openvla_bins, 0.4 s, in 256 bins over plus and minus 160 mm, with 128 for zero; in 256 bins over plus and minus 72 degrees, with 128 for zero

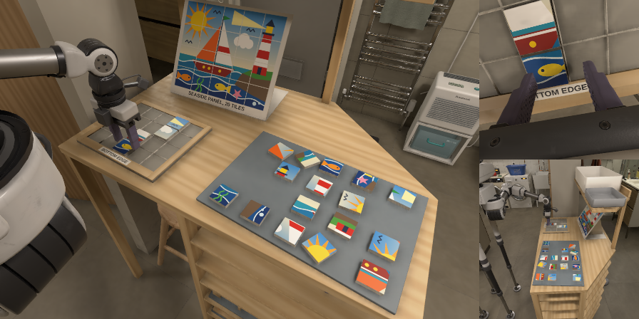R -294 -50 766, 1 72 69, 85 36 -38, 54. Base. Camera 539, -1 -72 -69

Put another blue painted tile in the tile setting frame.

198 151 88 128 128 128 126 128 128 128
